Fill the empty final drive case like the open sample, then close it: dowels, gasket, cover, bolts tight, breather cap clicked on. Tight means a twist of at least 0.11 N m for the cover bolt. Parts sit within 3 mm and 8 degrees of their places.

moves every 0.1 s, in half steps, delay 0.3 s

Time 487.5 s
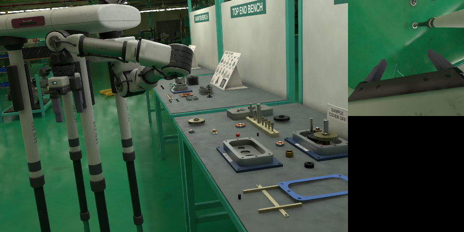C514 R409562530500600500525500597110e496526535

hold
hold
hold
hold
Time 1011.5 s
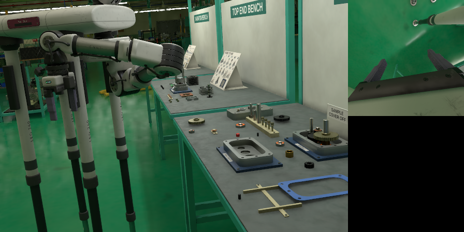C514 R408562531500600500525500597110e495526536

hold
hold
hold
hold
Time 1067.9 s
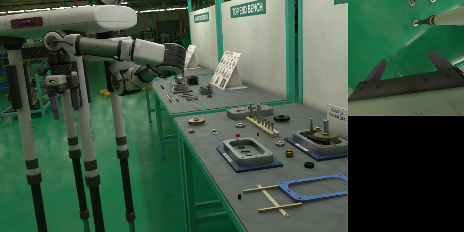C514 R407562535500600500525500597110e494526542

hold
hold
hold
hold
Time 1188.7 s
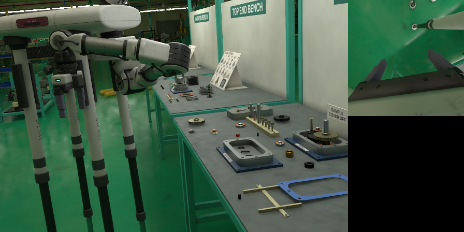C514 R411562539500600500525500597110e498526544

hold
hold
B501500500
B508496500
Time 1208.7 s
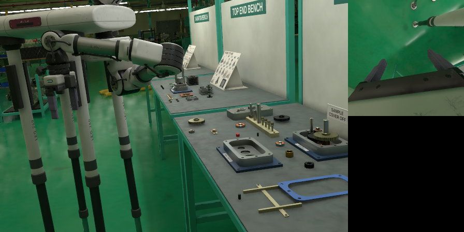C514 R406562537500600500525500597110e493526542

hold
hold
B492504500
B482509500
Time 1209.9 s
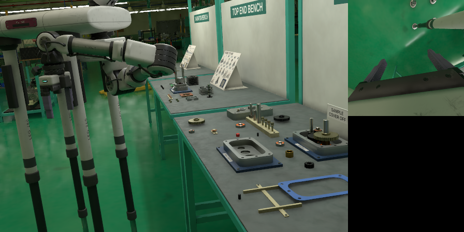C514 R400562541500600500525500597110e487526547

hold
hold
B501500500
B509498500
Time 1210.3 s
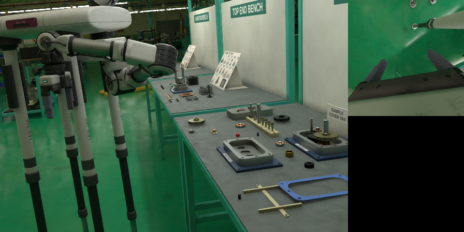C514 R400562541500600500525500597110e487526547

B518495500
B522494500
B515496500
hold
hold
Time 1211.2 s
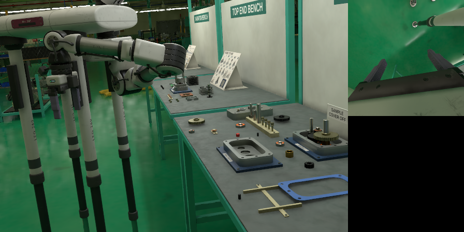C514 R406562538500600500525500597110e494526543

hold
B505498500
B513493500
B520489500
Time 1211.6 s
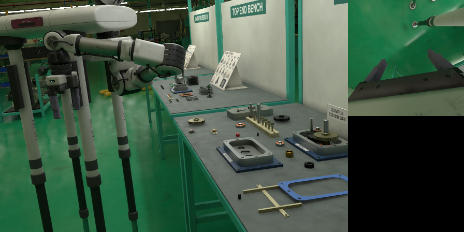C514 R406562538500600500525500597110e494526543

B517490500
hold
hold
hold
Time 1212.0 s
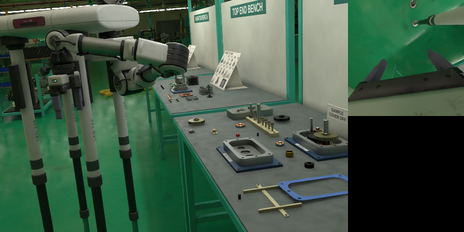C514 R410562534500600500525500597110e498526539

hold
hold
hold
hold
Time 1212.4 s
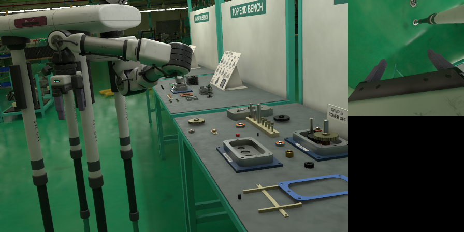C514 R412562533500600500525500597110e499526538

hold
hold
B494502500
B485507500
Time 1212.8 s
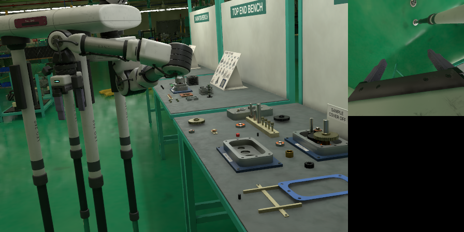C514 R412562533500600500525500597110e499526538

B479510500
B483508500
hold
hold
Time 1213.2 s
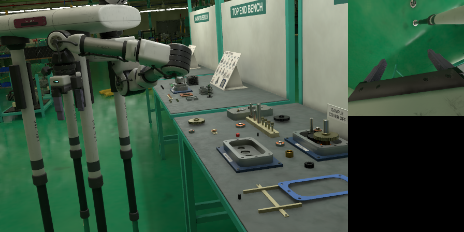C514 R410562534500600500525500597110e497526540

hold
hold
hold
hold
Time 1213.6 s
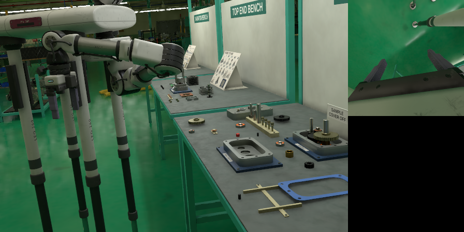C514 R406562537500600500525500597110e493526543

hold
hold
hold
B507496500
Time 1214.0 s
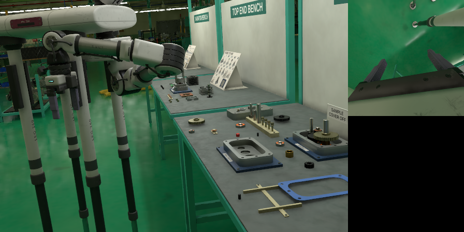C514 R406562537500600500525500597110e493526543

B517490500
B522487500
B517490500
hold
hold
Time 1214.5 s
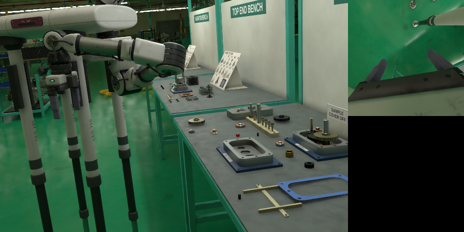C514 R408562535501600500525500597110e496526540

hold
hold
hold
hold
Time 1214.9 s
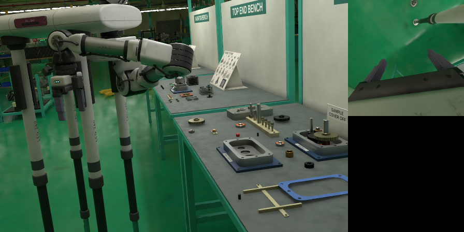C514 R412562531500600500525500597110e499526537

hold
B493503500
B483506500
B478508500
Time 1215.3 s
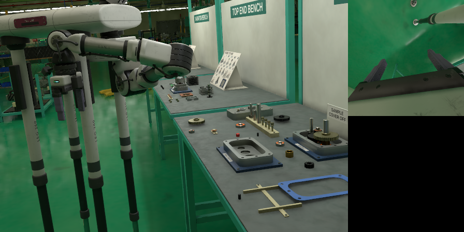C514 R412562531500600500525500597110e499526537

B483506500
hold
hold
hold
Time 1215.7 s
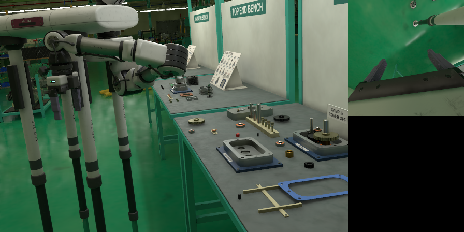C514 R407562535500600500525500597110e494526540

hold
hold
hold
hold
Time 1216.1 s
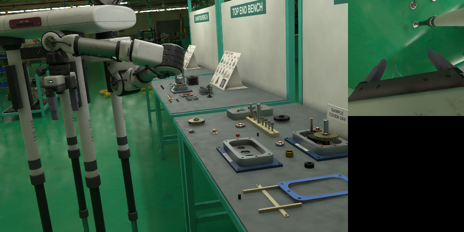C514 R406562536500600500525500597110e493526541

B504500500
B514499500
B522498500
B522498500
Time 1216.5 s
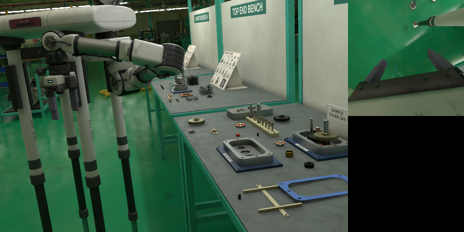C514 R406562536500600500525500597110e493526541

hold
hold
hold
hold
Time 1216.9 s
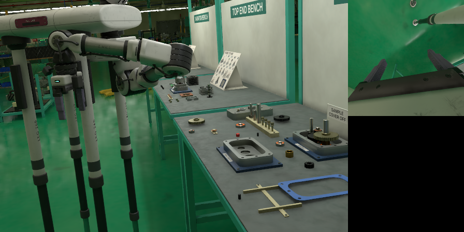C514 R413562533500600500525500597110e500526539

hold
hold
hold
B499500500
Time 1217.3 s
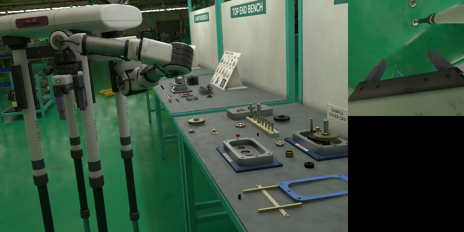C514 R413562533500600500525500597110e500526539

B491501500
B481501500
B477502500
B484501500
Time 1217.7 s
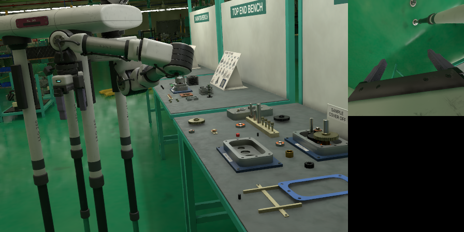C514 R413562533500600500525500597110e499526539

hold
hold
hold
hold
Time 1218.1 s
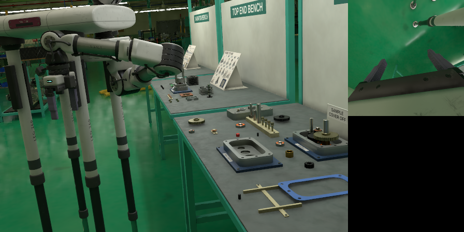C514 R405562536501600500525500597110e493526541

hold
hold
hold
B505499500
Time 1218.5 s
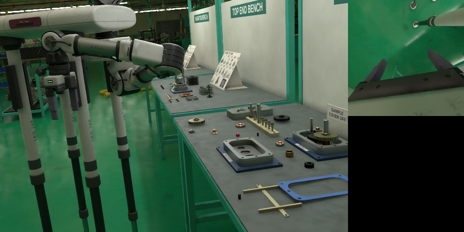C514 R405562536500600500525500597110e493526541

B515498500
B522497500
B520497500
hold
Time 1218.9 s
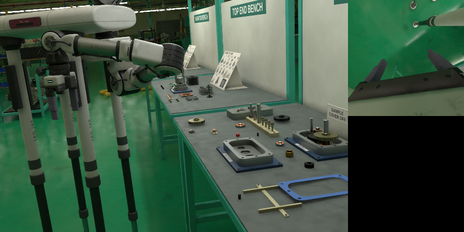C514 R406562536500600500525500597110e493526541

hold
hold
hold
hold
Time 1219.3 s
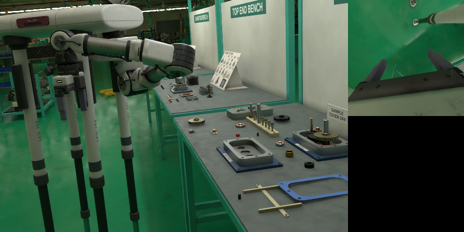C514 R414562532500600500525500597110e500526538

hold
hold
B497501500
B489503500
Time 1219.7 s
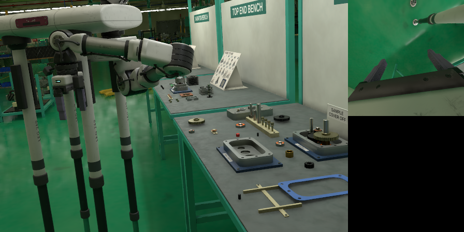C514 R413562533500600500525500597110e500526538

B479505500
B476506500
B484504500
hold
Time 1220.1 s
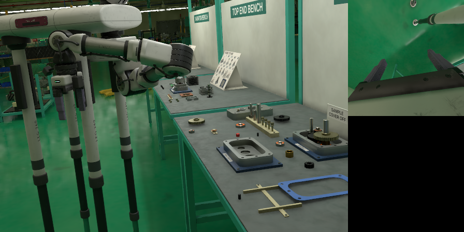C514 R411562533500600500525500597110e498526539

hold
hold
hold
hold
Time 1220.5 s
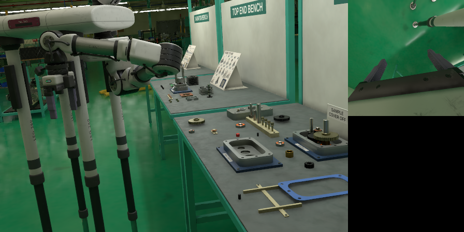C514 R404562537501600500525500597110e492526542

hold
hold
B506498500
B516494500
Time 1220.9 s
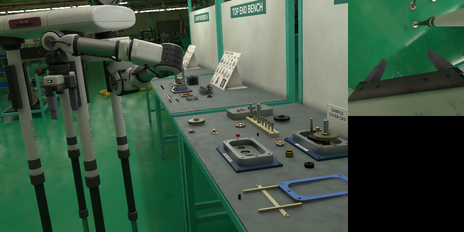C514 R405562537500600500525500597110e492526542

B524492500
B521493500
hold
hold
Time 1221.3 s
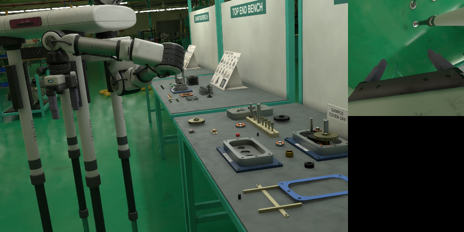C514 R407562535501600500525500597110e495526540

hold
hold
hold
hold
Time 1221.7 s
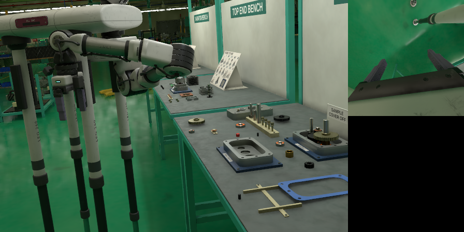C514 R412562532500600500525500597110e500526537

hold
hold
hold
B495502500
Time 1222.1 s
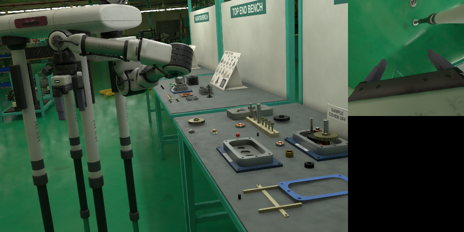C514 R412562532500600500525500597110e499526537

B485507500
B478511500
B480510500
hold
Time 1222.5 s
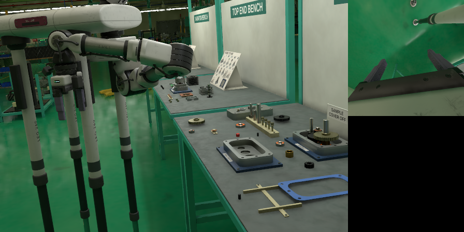C514 R411562533500600500525500597110e497526539

hold
hold
hold
hold
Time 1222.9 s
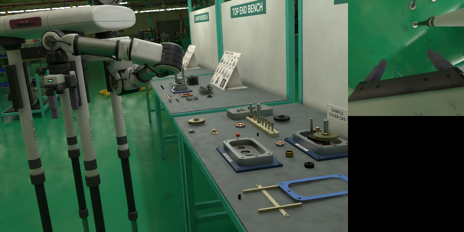C514 R405562538501600500525500597110e493526543

hold
hold
hold
hold
